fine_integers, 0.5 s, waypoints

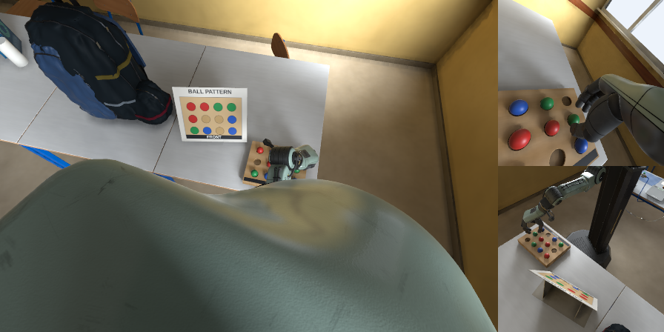R 521 114 835, 0 0 -100, 93 -37 0, 37, tips 20 28 149, 31 84 150, 8 84 150, -14 48 79. Camera 79 36 1717, 33 24 -91, 59 -81 0
52074,11393,83482,25969,17644,-62,3658,1962,2838,14858,3072,8386,14970,803,8425,14955,-1355,4820,7936

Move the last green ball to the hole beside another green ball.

52106,11365,81060,25961,17648,-47,2822,1962,3438,14858,3072,7886,14970,803,7825,14955,-1358,4885,7944
